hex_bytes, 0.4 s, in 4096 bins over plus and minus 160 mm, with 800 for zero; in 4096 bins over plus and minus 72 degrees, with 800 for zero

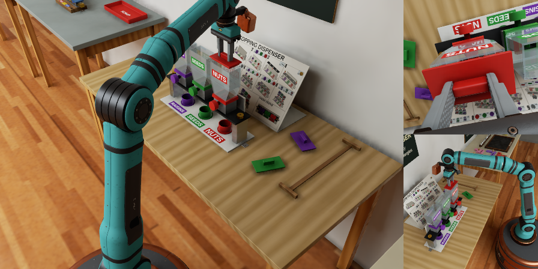R 65 638 1219, 0 100 0, -61 0 79, 43. Base. Camera 1000, -2 64 77, 100 4 0

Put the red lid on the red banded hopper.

7FF7FF869800800800B2E800800800
